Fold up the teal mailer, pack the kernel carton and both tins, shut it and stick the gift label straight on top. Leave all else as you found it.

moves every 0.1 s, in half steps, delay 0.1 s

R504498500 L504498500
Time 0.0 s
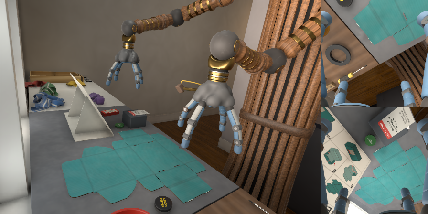C517 R458547510500600500569500428195t500390679i609500679m500609679r391500679e523444585 L547561391500600500430500572195t500610679i610500679m500390679r390500679e626496460

B500497499
B499491495
B497482490
B495474486
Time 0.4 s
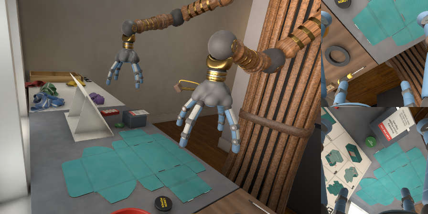C517 R457547513500600500569500427195t500390679i609500679m500609679r391500679e523444587 L545561393500600500431500572195t500610679i610500679m500390679r390500679e624496461

B494466482
B494460479
B493457477
B493456477
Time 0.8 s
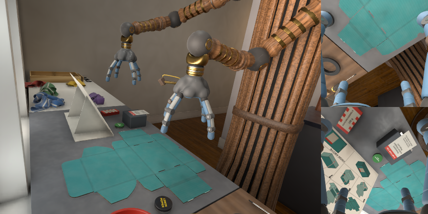C517 R449547539500600500565500424195t500390679i609500679m500609679r391500679e521445606 L531561414500600500435500576195t500610679i610500679m500390679r390500679e615496475

R506494494 B493457477
B493460478
B493464480
B495470484
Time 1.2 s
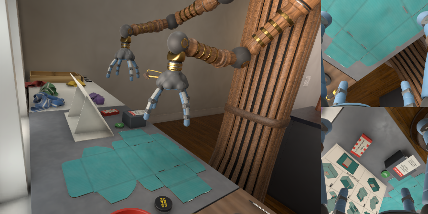C517 R443547568500600500559500419195t500390679i609500679m500609679r391500679e519444631 L516561438501600500441500581195t500610679i610500679m500390679r390500679e604496493

B497477488
B498486492
hold
hold
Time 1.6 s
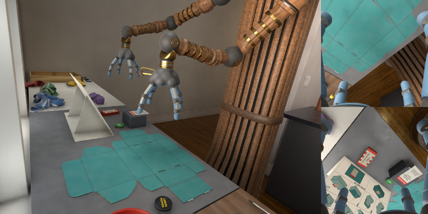C517 R441547583500600499557499418195t500390679i609500679m500609679r391500679e518444645 L509561450501600500443501582195t500610679i610500679m500390679r390500679e599496504

hold
hold
hold
hold
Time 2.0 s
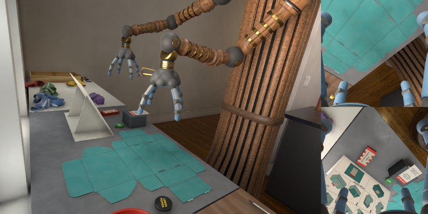C517 R441547581500600500557500418195t500390679i609500679m500609679r391500679e518444645 L510561449500600500443500582195t500610679i610500679m500390679r390500679e599496504

hold
hold
hold
hold
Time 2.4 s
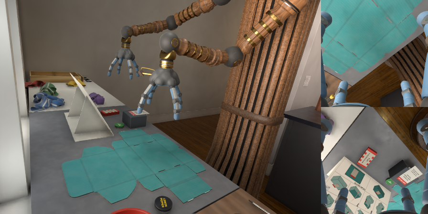C517 R441547582500600500557500418195t500390679i609500679m500609679r391500679e519444645 L510561450500600500443500582195t500610679i610500679m500390679r390500679e599496504

L504498498
L502496500
L498494498500502502500
L494494494
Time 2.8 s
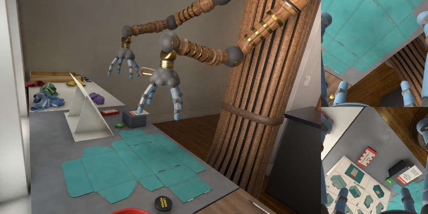C517 R441547582500600500557500418195t500390679i609500679m500609679r391500679e518444645 L510561449500600500443500582195t500610679i610500679m500390679r390500679e598496504

L492492490498502504500
R504498500 L490488486498504504500
L490484484498504504500e492502486
L488482480496504506500e494504482
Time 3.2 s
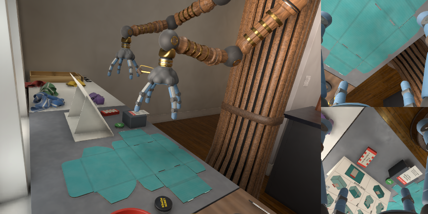C517 R441547582500600500557500418195t500390679i609500679m500609679r391500679e518444645 L507559447498600499446500584195t500610679i610500679m500390679r390500679e597496503

L484482478496506508500e492502484
L482480478496508508500e488498484
L480478474496508508500e486498480
L478474472496508508500e486498478
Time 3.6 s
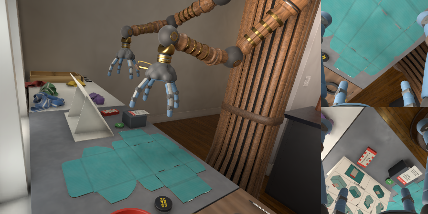C517 R441547582500600500557500418195t500390679i609500679m500609679r391500679e519444645 L502555442493600496450500586195t500610679i610500679m500390679r390500679e596497500

L476472468494508510500e486500476
L476470468494510510500e488502476
L476470466494510510500e488502474
L476468464492510510500e488500472
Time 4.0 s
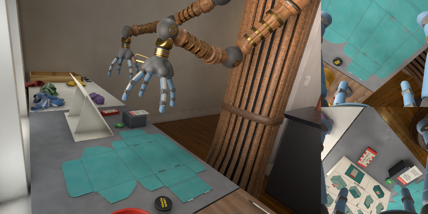C517 R441547582500600500557500418195t500390679i609500679m500609679r391500679e519444645 L496549435487599493456500590195t500610679i610500679m500390679r390500679e594497495

L476466462492512510500e488500470
L476466462492514510500e490502468
L476464462492514512500e490502468
L476462462490514512500e492502468
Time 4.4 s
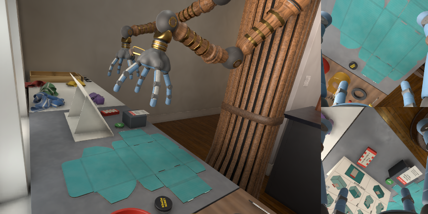C517 R441547582500600500557500418195t500390679i609500679m500609679r391500679e519444645 L490543428480597489463503593195t500610679i610500679m500390679r390500679e592498488

L476462460488516510500e492502464
L478464460488516510500e492504462
L480464462488516510500e494504462
L480464464488518510500e496504462
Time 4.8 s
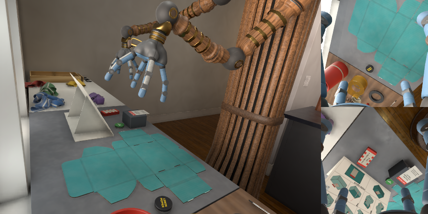C517 R441547582500600500557500418195t500390679i609500679m500609679r391500679e519444645 L483534419471594484475509597195t500610679i610500679m500390679r390500679e591499481

L482466464488520510500e498502460
L484468466488520508500e500504460
L486470468486520508500e500504460
L488472468486520506500e502504460
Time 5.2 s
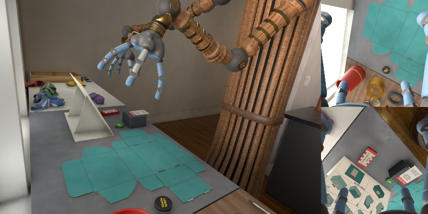C517 R441547582500600500557500418195t500390679i609500679m500609679r391500679e519444645 L479528412464591481488516598195t500610679i610500679m500390679r390500679e591500472

L490472470486520506500e504504458
L490476474486520506500e506506460
L494480478486522504500e510506460
L496482480486524504500e510504460
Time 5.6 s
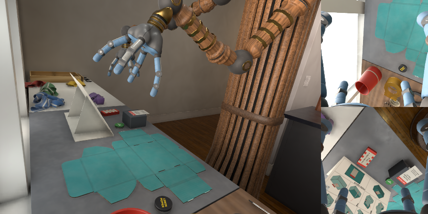C517 R441547582500600500557500418195t500390679i609500679m500609679r391500679e519445645 L475522405457587476504528596195t500610679i610500679m500390679r390500679e592502463

L496486482486524504500e512504462
L498492486486522502500e514506462
L500496488486522502500e516506462
L502498492488524500500e516506464
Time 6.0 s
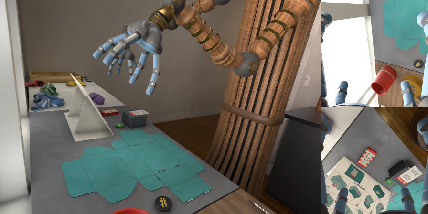C517 R441547582500600500557500418195t500390679i609500679m500609679r391500679e519444645 L473519402452584475520538590195t500610679i610500679m500390679r390500679e596503455

L506502496488526500500e518506466
L508506498488526500500e520506468
L508510500488524498500e520506470
L510512502490524498500e520506470
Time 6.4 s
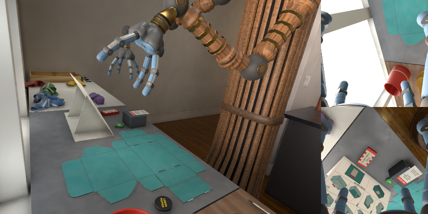C517 R441547582500600500557500418195t500390679i609500679m500609679r391500679e519444645 L473520401448582476537547581195t500610679i610500679m500390679r390500679e601505448

L512514504490524498500e522506472
L516514502492522498500e522504472
L518510498492520498500e520504472
L520506494492520496500e518502472
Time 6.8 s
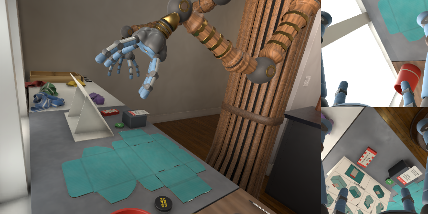C517 R441547582500600500557500418195t500390679i609500679m500609679r391500679e519444645 L476523402446581479551551569195t500610679i610500679m500390679r390500679e606507442

L524504490492518496500e516500472
L526498482492516496500e516498472
L528494476492514496500e514498470
L530490470492512496500e512496468
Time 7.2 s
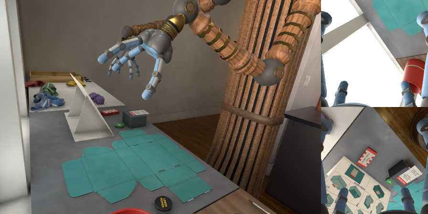C517 R441547582500600500557500418195t500390679i609500679m500609679r391500679e519444645 L480524399446582481561554558195t500610679i610500679m500390679r390500679e611508436

L534486468494510494500e512496468
L536484464492510494500e512494468
L536484464492508494500e512494468
L538484462492508494500e512492468
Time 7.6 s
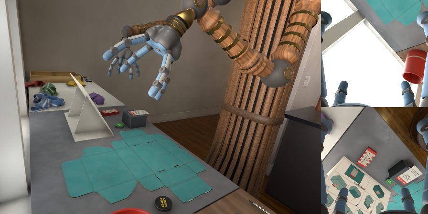C517 R441547582500600500557500418195t500390679i609500679m500609679r391500679e519445645 L487521392447582480567555549195t500610679i610500679m500390679r390500679e615508430

L540484464494508494500e514492468
L540484466494508494500e514492468
L540488466492506492500e514494470
L540490468494506492500e514494470
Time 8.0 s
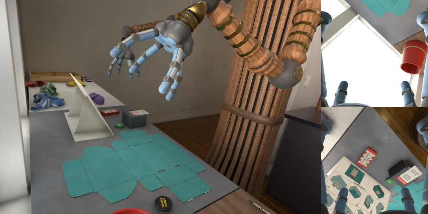C517 R441547582500600500557500418195t500390679i609500679m500609679r391500679e519444645 L495518384450584478572555542195t500610679i610500679m500390679r390500679e620507424

L540490472494508492500e516492472
L540492474494508492500e518492474
L538494474494506494500e518494476
L538496476496506494500e516496478
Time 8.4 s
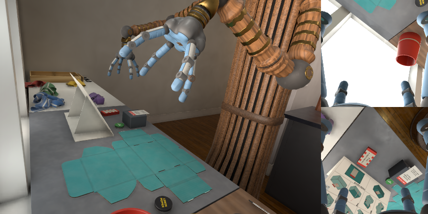C517 R441547582500600500557500418195t500390679i609500679m500609679r391500679e519444645 L503517378453585476577553535195t500610679i610500679m500390679r390500679e624506419

L538494480496506492500e516494478
L538494482496506492500e516492478
L536496482496506494500e516494480
L534498484498506494500e514496482
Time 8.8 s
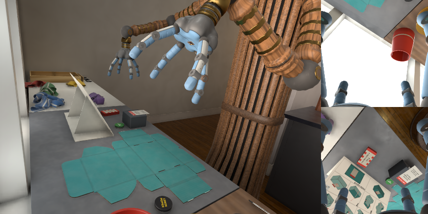C517 R441547582500600500557500418195t500390679i609500679m500609679r391500679e519444645 L510516373456586475581550529195t500610679i610500679m500390679r390500679e629506415

L534498486498504494500e514494482
L532500486498504494500e514494484
L530500488498504494500e512494486
L528500490498504494500e510496486
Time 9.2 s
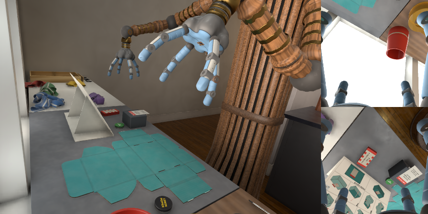C517 R441547582500600500557500418195t500390679i609500679m500609679r391500679e519444645 L517516370459588475584547525195t500610679i610500679m500390679r390500679e633506413

L526500490498504494500e510496488
L524500492498504496500e510496488
L522498492498504496500e508496488
L520500494e506496490
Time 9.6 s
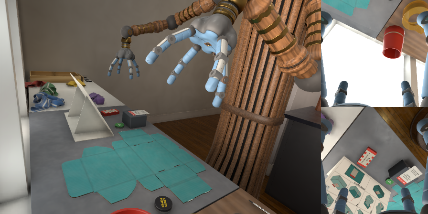C517 R441547582500600500557500418195t500390679i609500679m500609679r391500679e519445645 L522516368461588474587545522195t500610679i610500679m500390679r390500679e637505411

L516500494500502498500
L514500496500502498500
L514498496500502498500
L510498498
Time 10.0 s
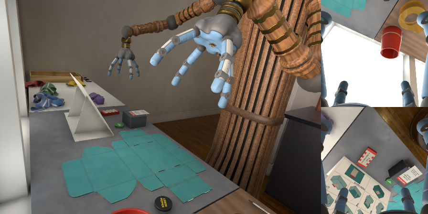C517 R441547582500600500557500418195t500390679i609500679m500609679r391500679e519445645 L524516367462589475588543520195t500610679i610500679m500390679r390500679e639505410

L508500498500500498500
hold
hold
hold
hold
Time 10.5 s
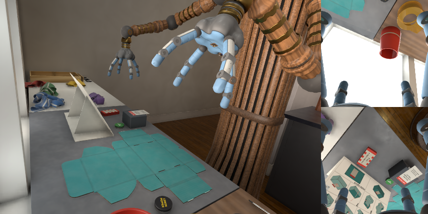C517 R441547582500600500557500418195t500390679i609500679m500609679r391500679e519445645 L525517367463589475589542520195t500610679i610500679m500390679r390500679e639505410

hold
L506498500
hold
L506498500
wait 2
Le502494490
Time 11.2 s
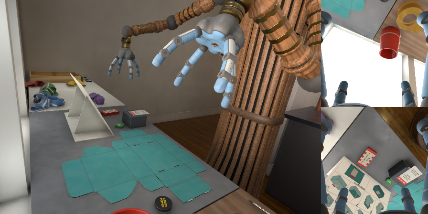C517 R441547582500600500557500418195t500390679i609500679m500609679r391500679e519445645 L526516367463589475589542520195t500610679i610500679m500390679r390500679e639505410

L502498498e510486476
Le516480462
Le520476456
Le520474452
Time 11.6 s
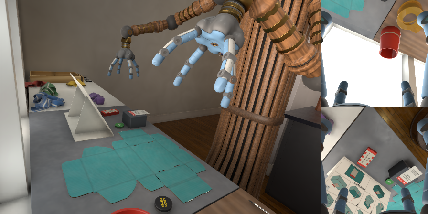C517 R441547582500600500557500418195t500390679i609500679m500609679r391500679e519444645 L526516367463589474589542520195t500610679i610500679m500390679r390500679e641503406

Le520470452
Le520466450
L504498500e520462450
Le518462450
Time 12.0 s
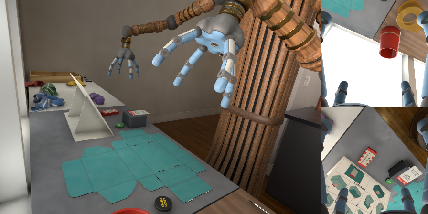C517 R441547582500600500557500418195t500390679i609500679m500609679r391500679e519444645 L525516367463589474588542520195t500610679i610500679m500390679r390500679e646497396

Le516458450
Le516454448
Le514452448
Le512450450
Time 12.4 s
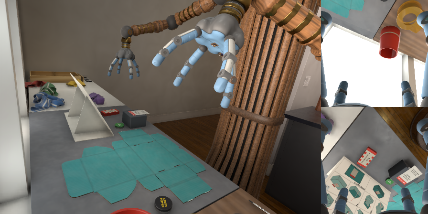C517 R441547582500600500557500418195t500390679i609500679m500609679r391500679e519444645 L526516367463589474588542520195t500610679i610500679m500390679r390500679e650489386

Le510446452
L504498500e508444454
Le506442454
Le504440456
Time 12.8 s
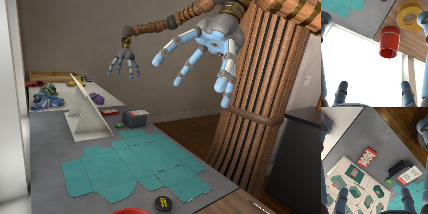C517 R441547582500600500557500418195t500390679i609500679m500609679r391500679e519444645 L526516367463589474588542520195t500610679i610500679m500390679r390500679e653477376

Le502438458
Le498436460
Le496434462
Le494432464
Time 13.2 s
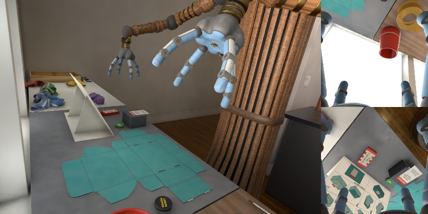C517 R441547582500600500557500418195t500390679i609500679m500609679r391500679e519445645 L526516367463589474588542520195t500610679i610500679m500390679r390500679e654464366

Le492430466
Le490430468
Le486428472
Le486432476
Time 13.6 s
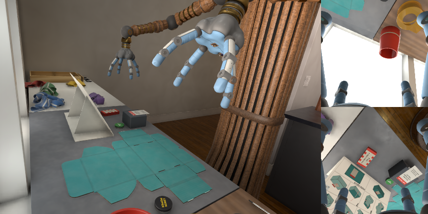C517 R441547582500600500557500418195t500390679i609500679m500609679r391500679e519445645 L526516367463589474588542520195t500610679i610500679m500390679r390500679e653449359

hold
Le494482494
L506500500
hold
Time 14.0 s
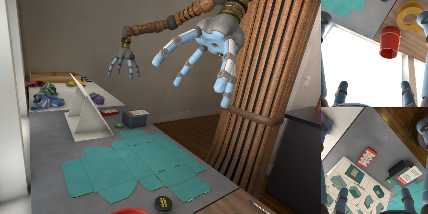C517 R441547582500600500557500418195t500390679i609500679m500609679r391500679e519445645 L526516367463589474588542520195t500610679i610500679m500390679r390500679e652440356

hold
hold
hold
L502502500
R502496498e494504496 L502506500e494512500
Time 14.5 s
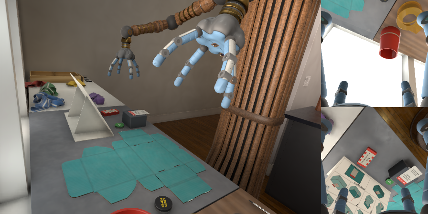C517 R441547582500600500557500418195t500390679i609500679m500609679r391500679e519445645 L526516367463589475589542520195t500610679i610500679m500390679r390500679e652439356

Re494508498 L504510500e496516500
R504496500e494510500 L504514498e496518500
Re496508500 L504516498e496518500
Re494510500 L504522500e494522500
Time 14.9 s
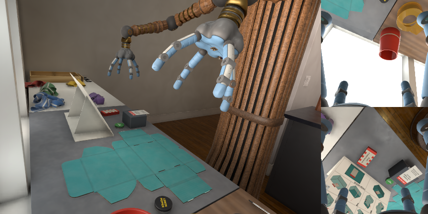C517 R441547582500600500557500418195t500390679i609500679m500609679r391500679e519446646 L526519367463589475589542520195t500610679i610500679m500390679r390500679e652442356

Re494514500 L504524500e494526500
Re494516500 L504528500e494530500
Re494516500 L504530500e496532500
Re494516502 L504532500e496536500
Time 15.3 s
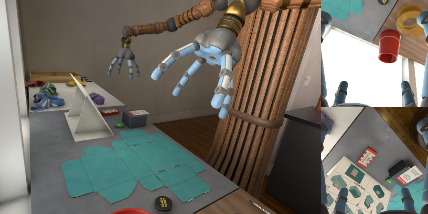C517 R441547582500600500557500418195t500390679i609500679m500609679r391500679e519448647 L526524367463589475589542520195t500610679i610500679m500390679r390500679e652447356

Re494518502 L504534498e494538500
Re494520502 L504536500e494540500
R502496498e494520502 L502540500e494542500
Re494520502 L502542500e494544500
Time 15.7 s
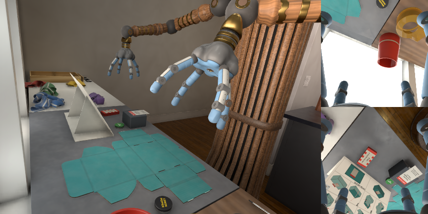C517 R441547582500600500557500418195t500390679i609500679m500609679r391500679e519452648 L526533367463589475589542520195t500610679i610500679m500390679r390500679e652456356

Re494522502 L504542500e496544500
Re494522502 L504542500e496544500
Re494522500 L504544498e496546500
Re494522500 L504544498e496546502
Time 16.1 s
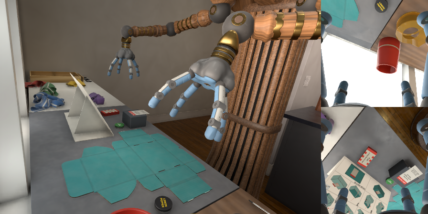C517 R441547582500600500557500418195t500390679i609500679m500609679r391500679e519456650 L526543367463589475589542520195t500610679i610500679m500390679r390500679e652465356

Re494520500 L504544500e496544502
Re494518500 L502544500e494544502
Re494520500 L502544500e494544502
Re494520500 L504540500e496542500
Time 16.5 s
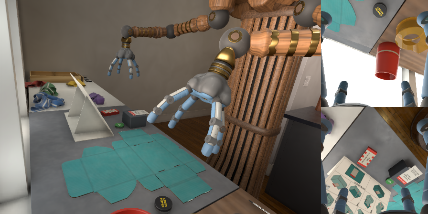C517 R441547582500600500557500418195t500390679i609500679m500609679r391500679e519461651 L526552367463589475589542520195t500610679i610500679m500390679r390500679e652475356

Re494520500 L504540500e496542500
Re494520498 L504540500e496542500
Re494520498 L502538500e494540500
Re494520498 L502534498e494538500
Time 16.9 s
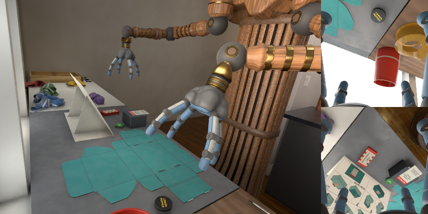C517 R441547582500600500557500418195t500390679i609500679m500609679r391500679e519465652 L526562367463589475589542520195t500610679i610500679m500390679r390500679e652484356

Re494518498 L502532498e496536500
Re494518498 L504530500e496534500
R504500500e494518498 L504528500e496532498
Re494516496 L504526500e496530498
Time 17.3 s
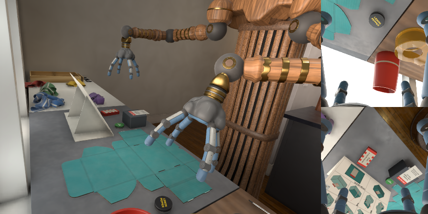C517 R441547582500600500557500418195t500390679i609500679m500609679r391500679e519469652 L526569367463589475589542520195t500610679i610500679m500390679r390500679e652492356

Re494512496 L502522500e494524500
Re494510496 L502518500e494518500
L504514500e496516500
L504512500
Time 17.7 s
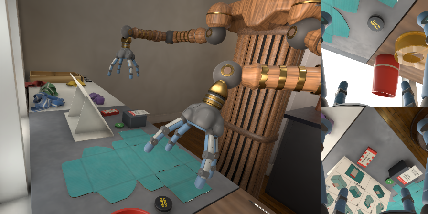C517 R441547582500600500557500418195t500390679i609500679m500609679r391500679e518471653 L526574367463589475588542520195t500610679i610500679m500390679r390500679e651497356

hold
L502504500
hold
hold
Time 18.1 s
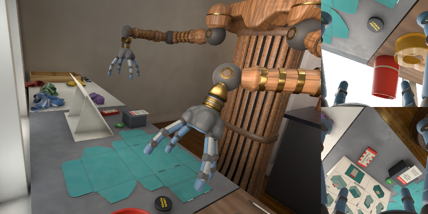C517 R441547582500600500557500418195t500390679i609500679m500609679r391500679e518472653 L526576367463589475589542520195t500610679i610500679m500390679r390500679e651498356

R506500492 L504500502i499500500m500501500r501500500
R516508458498494498500t500506500i494500500m500494500r506500500 L510502518500498502500t500494500i494500500m500506500r506500500
R528516420498490498500t500512500i489500500m500489500r511500500 L516504536502494504500t500488500i488500500m500512500r512500500
R531518400498488498500t500511500i489500500m500489500r511500500 L516506546502492504500t500489500i488500500m500512500r512500500
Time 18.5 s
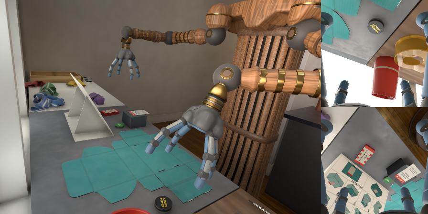C517 R442548578501600499558499419195t500392679i608500679m500608679r392500679e517473651 L526576369463589474588543520195t500608679i608500679m500392679r392500679e652499356

R531518398498486498500t500509500i489500500m500489500r511500500e450516454 L516506546502494502500t500491500i489500500m500511500r511500500
R531518400496486496500t500506500i489500500m500489500r511500500e452514454 L516506546502494502500t500494500i489500500m500511500r511500500
R533518400496488496500t500505500i489500500m500489500r511500500e452518450 L516506548502494504500t500495500i489500500m500511500r511500500
R533518402496488498500t500505500i489500500m500489500r511500500e454520448 L516506548502494504500t500495500i489500500m500511500r511500500
